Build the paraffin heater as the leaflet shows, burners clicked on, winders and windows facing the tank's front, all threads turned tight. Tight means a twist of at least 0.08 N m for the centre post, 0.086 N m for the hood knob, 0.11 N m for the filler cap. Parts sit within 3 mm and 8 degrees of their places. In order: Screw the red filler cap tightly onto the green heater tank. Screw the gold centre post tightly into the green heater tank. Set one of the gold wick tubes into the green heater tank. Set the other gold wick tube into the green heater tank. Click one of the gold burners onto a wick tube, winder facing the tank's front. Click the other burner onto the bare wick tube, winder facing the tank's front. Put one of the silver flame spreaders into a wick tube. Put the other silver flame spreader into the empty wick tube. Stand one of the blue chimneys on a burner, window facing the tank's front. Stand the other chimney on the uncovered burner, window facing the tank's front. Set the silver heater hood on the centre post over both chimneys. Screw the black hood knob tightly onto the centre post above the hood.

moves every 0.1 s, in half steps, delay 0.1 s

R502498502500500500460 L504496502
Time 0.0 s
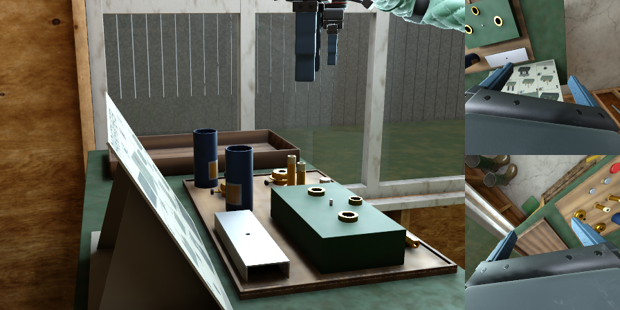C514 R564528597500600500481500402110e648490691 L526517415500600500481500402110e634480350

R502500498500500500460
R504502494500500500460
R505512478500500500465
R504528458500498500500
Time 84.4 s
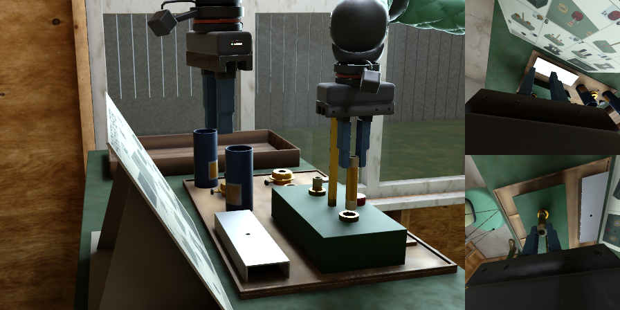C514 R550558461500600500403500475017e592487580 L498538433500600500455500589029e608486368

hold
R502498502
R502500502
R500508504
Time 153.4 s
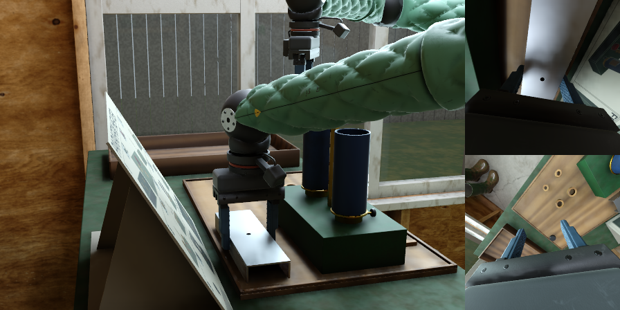C514 R541543554500600500468500405070e615492657 L509593464500600500403500476068e597501379

L502466502e491486514
L506444504
R504496502 L510420504
L514402507
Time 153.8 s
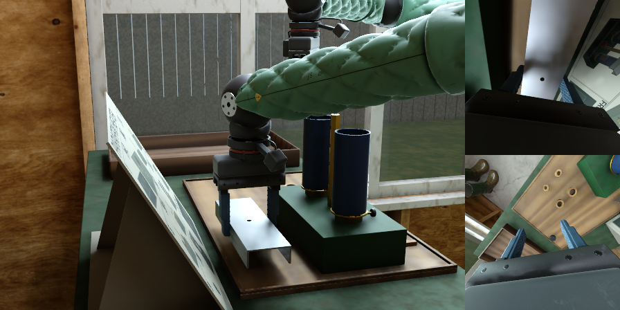C514 R541543554500600500468500405070e615492657 L509585464500600500403500476068e598498378

L522390507e504464502
L528384509e506458502
L531380513e506462502
L537384516e506466502
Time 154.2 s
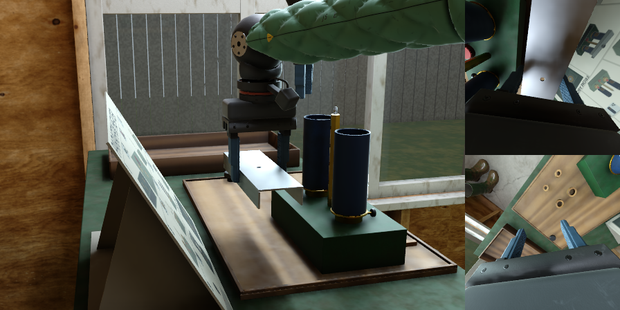C514 R541543554500600500468500405070e615492657 L514562466500600500403500476068e602489375

L549388518e508468500
L559398521e510466500
L571404523
L579414528498500500500
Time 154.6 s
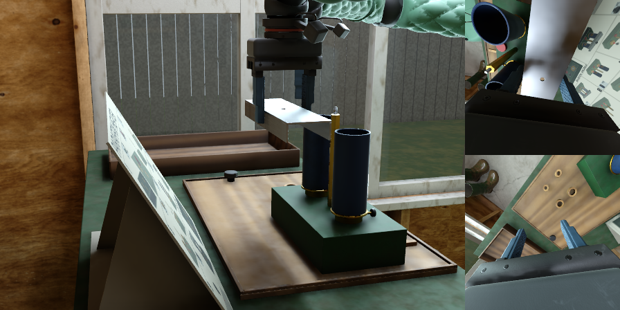C514 R541543554500600500468500405070e615492657 L525539469500600500403500476068e606481372

L579438530
L571468527
L557506523e500502498
L543538518e494510502
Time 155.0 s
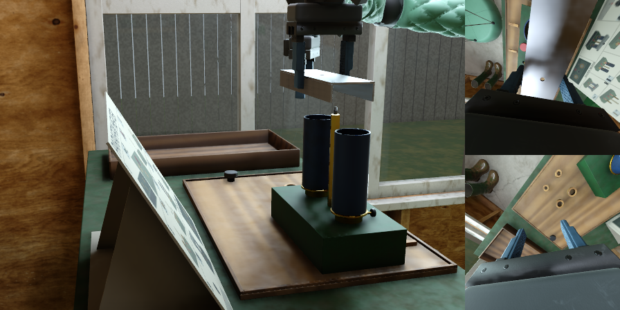C514 R541543554500600500468500405070e615492657 L540528475499600499403499476068e610477369

L529544513e490516504
L518536509e490516504
L508520504
L504508502
